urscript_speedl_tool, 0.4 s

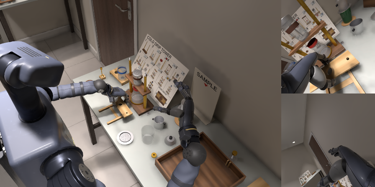R 90 681 628, -70 5 71, 63 -43 65, 96, tips 15 -12 123, 21 106 124, 4 106 125, -13 107 122, -28 104 102. L -122 1194 1036, 0 100 0, -85 0 -53, 50, tips 15 -14 124, 24 -79 125, 7 -79 125, -10 -40 59, -21 -39 54. Base. Camera 1251, 0 73 68, 100 0 0

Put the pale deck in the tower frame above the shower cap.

speedl(in_tool([0.000, 0.000, 0.000, 0.00, 0.00, 0.00]), a=5) # right
rq_move(0) # right
set_thumb([0.000, 0.000, 0.000]) # right
set_index([0.000, 0.000, 0.000]) # right
set_middle([0.000, 0.000, 0.000]) # right
set_ring([0.000, 0.000, 0.000]) # right
set_little([0.000, 0.000, 0.000]) # right
speedl(in_tool([0.003, -0.023, -0.257, 0.00, 0.00, 0.00]), a=5) # left
rq_move(162) # left
set_thumb([0.000, 0.000, 0.000]) # left
set_index([0.000, 0.000, 0.000]) # left
set_middle([0.000, 0.000, 0.000]) # left
set_ring([-0.002, -0.004, -0.007]) # left
set_little([-0.001, -0.005, -0.009]) # left
set_base([0.000, 0.000, 0.000])
